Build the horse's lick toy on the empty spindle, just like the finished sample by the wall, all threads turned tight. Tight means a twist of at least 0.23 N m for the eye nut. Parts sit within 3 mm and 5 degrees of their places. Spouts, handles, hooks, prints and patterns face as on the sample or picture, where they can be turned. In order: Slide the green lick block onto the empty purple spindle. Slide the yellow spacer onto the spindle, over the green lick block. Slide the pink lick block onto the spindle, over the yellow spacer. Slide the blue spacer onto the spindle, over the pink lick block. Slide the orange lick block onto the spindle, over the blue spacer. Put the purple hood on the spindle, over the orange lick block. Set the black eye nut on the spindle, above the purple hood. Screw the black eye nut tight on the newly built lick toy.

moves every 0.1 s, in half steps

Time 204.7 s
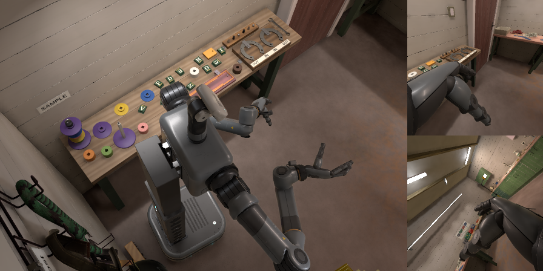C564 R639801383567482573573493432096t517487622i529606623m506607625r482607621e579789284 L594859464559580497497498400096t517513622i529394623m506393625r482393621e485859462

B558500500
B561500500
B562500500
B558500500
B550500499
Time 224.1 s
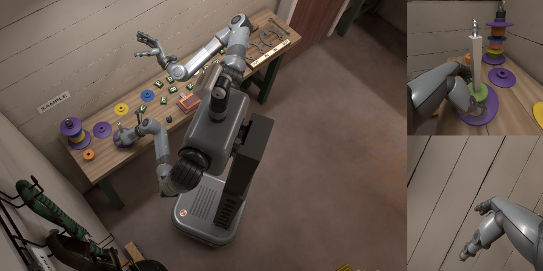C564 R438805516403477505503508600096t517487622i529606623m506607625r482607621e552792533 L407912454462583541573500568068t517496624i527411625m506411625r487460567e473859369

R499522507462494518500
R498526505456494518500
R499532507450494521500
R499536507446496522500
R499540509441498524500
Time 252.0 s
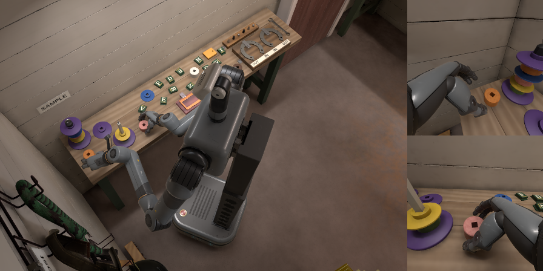C564 R435915472450584481464500593070t517504624i527590624m506590625r487540567e547854494 L377895415468582547583500556068t517496624i527411625m506411625r487460567e464852333

Rt500510500i499488500m500489500
Rt500511500i499487500m500488500
Rt500510500i499493500m500489500
Rt500499500i500500501m500499500
Rt500507499i500498500m500498499r500500499
Rt501515498i500493499m500494498r500500497
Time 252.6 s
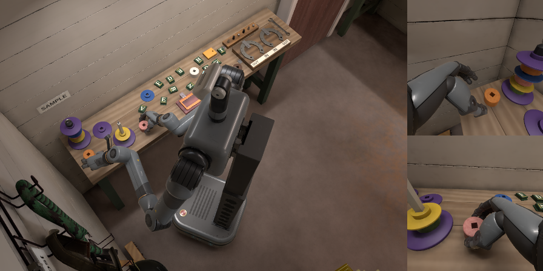C564 R435915472450584481464500593051t517512624i526578625m506580625r487540566e547854494 L377895415468582547583500556068t517496624i527411625m506411625r487460567e464852333

Rt501521497i499490498m500491497
Rr500500497
Rt501522496i499488498m500488497r500500497
Rr500500497
Rr500500497
Rt502521497r500500497
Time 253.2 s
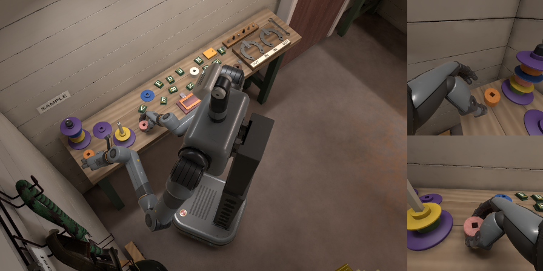C564 R435915472450584481464500593048t516514623i526577625m506579624r487540561e547854494 L377895416468582547583500556068t517496624i527411625m506411625r487460567e464852333

R500488500
R500470500r500501497e501492513
R496444502501498502500
R490420502501496502500
R481410506r500501499e491492519
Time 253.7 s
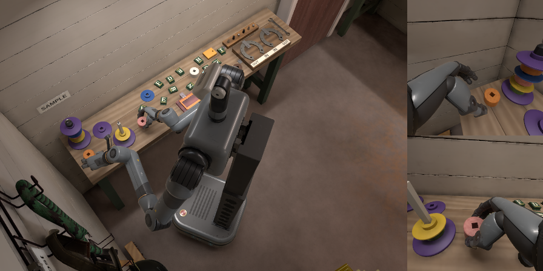C564 R433903473450584480463500593048t516513624i526577624m506579624r487541557e547853497 L377895416468582547583500556068t517496624i527411625m506411625r487460567e464852333

R467404509500498500500e472492520
R457406511500496500500e462494518
R452408514e454494515
R452410509500498500500e448496511
R451410503500498500500e440496507
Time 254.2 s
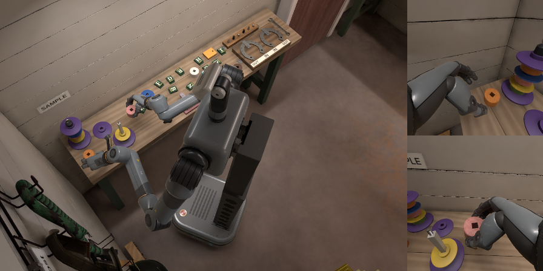C564 R421878475450584479461500592048t516513624i526577624m506579624r487542557e537851502 L377895416468582547583500556068t517496624i527411625m506411625r487460567e464852333

R451416486500496500500e433498500
R452426462t503522497r500501500e425500486
R456442440500496500500e424504473
R465466426e432506466
R474484426501496502500
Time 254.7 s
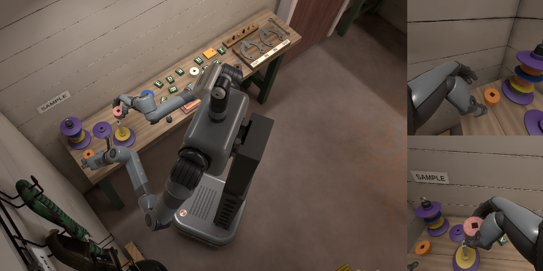C564 R410864462451584477458500591048t517513624i526577624m506579624r486543557e518851497 L377895415468582547583500556068t517496624i527411625m506411625r487460567e464852333

R484494442
R494498466
R501498487500500500500
hold
hold
hold
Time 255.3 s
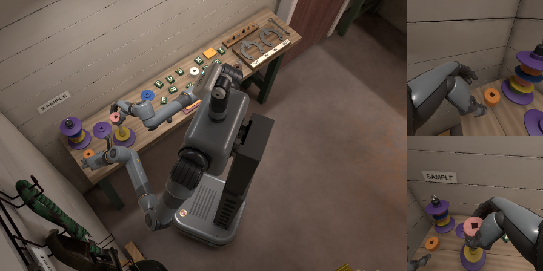C564 R408863456451584477457499590048t517513624i526577624m506579624r486543557e513852492 L377895416468582547583500556068t517496624i527411625m506411625r487460567e464852333

R502512504498500501500
R502524506
R502528506498500501500
R501524502
R502524499
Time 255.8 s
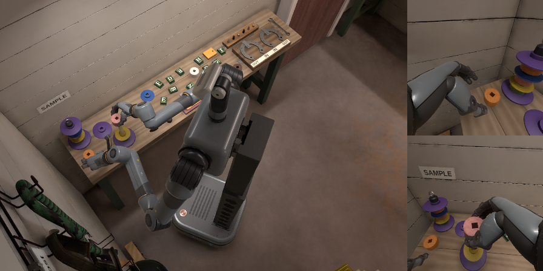C564 R408868456451584476457500590048t517513624i526577624m506579624r486543557e516853493 L377895416468582547583500556068t517496624i527411625m506411625r487460567e464852333

R502524499e506500504
R502524499e504498505
R500528500
R501544502
R500556500
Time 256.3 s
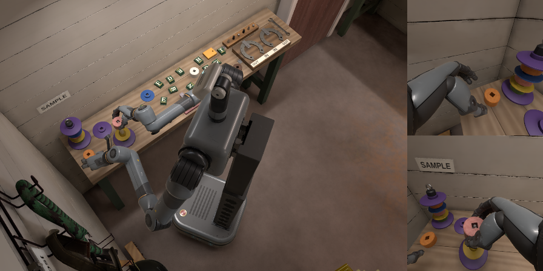C564 R408876456451584476457500590048t517513624i526577624m506578624r486543557e518854493 L377895415468582547583500556068t517496624i527411625m506411625r487460567e464851333

R500564500
R500568500500498500500e508504499
R501564502e505502502
R501552502e504502498
R503538501
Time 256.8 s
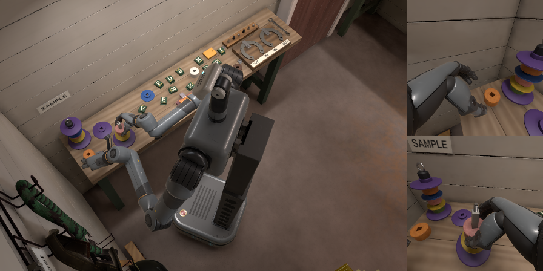C564 R409895456451584476456500590048t517513624i526577624m506578624r486543557e520855492 L377895416468582547583500556068t517496624i527411625m506411625r487460567e464852333

R500524500
R500510500
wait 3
Rt501512499i500495499m500495499
Rt499500500i500499500m500499500
Rt500499500i500501500m500501500
R500498500t500499500i500502500m500502500
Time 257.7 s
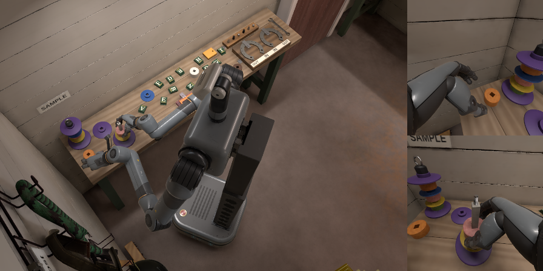C564 R409898456451584476456500590052t517511624i526578625m506579624r486543557e520855491 L377895415468582547583500556068t517496624i527411625m506411625r487460567e464852333

Rt500499500i500502500m500502500
R503498501t500498500i500503500m500503500
R516494506t500492500i501509500m500508500r500498504
R530488514t500493500i501509500m500508500r500498506
R541480520t500496500r500498507
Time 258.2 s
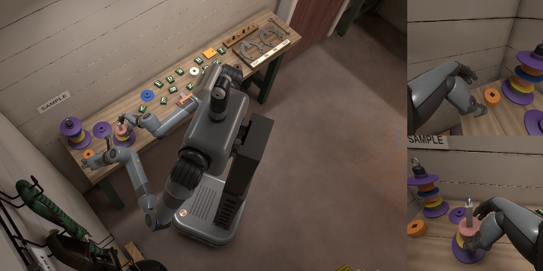C564 R412897458451584476456500590066t517505624i527586625m506587624r487541560e524855493 L377895415468582547583500556068t517496624i527411625m506411625r487460567e464852333

R547476526r500499505
R547478524i500501500r500499504e542488528
R540482518e534488525
R521490509
Rr500500501
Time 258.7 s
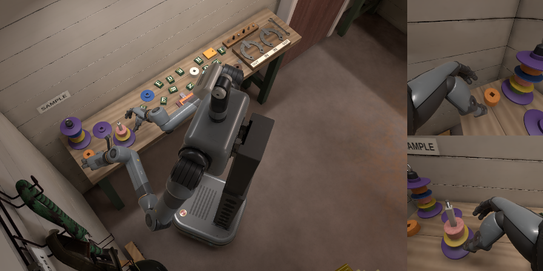C564 R422892463451584476456500590069t517504624i527589625m506589624r487540566e533853499 L377895416468582547583500556068t517496624i527411625m506411625r487460567e464852333

R500500500 L499500498
hold
R500500500
Rt500499500i500503501m500495499
Rt500493500i501508501m500479491
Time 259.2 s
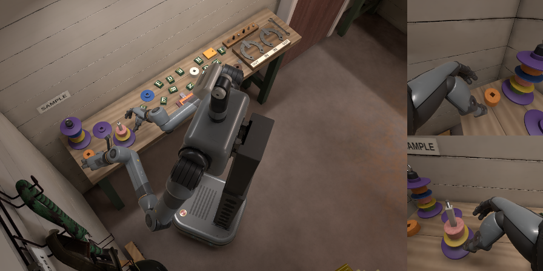C564 R422892463451584476456500590069t517503624i528591625m506586624r487540567e533853499 L377895415468582547583500556068t517496624i527411625m506411625r487460567e464852333

Rt500487499i501513500m500460470
Rt500486498i501513498m500462457
Rt500490498m500478462 L501500502
hold
Rm500499492
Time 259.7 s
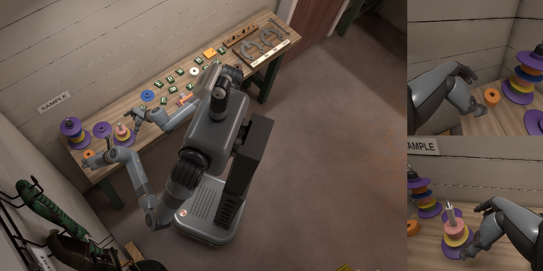C564 R422892463451584476456500590069t517488622i529603625m506544576r487540567e533853499 L377895416468582547583500556068t517496624i527411625m506411625r487460567e464852333

hold
R502500504t500508502i500499501
R504504520500496500500t500514502i499494501
R508508540497492499500t500517501i499489500
R515514567497488499500t500512500i499489500
R521518589497484499500t500510499i499491499e544452560
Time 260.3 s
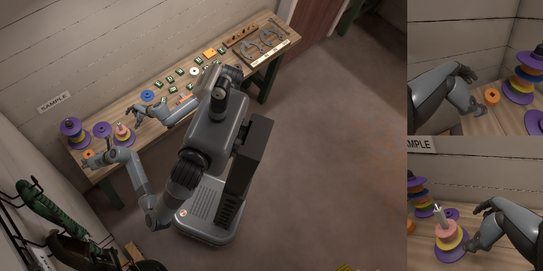C564 R423893469452584473453502588050t517503624i528593625m506544575r487540567e538849504 L377895415468582547583500556068t517496624i527411625m506411625r487460567e464852333

R522520599497484499500t500507500i499489500e544442564
R523520603497482499500i499494500e540438561
R523522603497480497500t500509500i500496500m500500499r500500499e536436555
R521520604497482497500t500501500i500499500m500500501r500501500e526436548
R521520602496482500500t500502500i500496500m500500501r500501500e517438541 L499500498
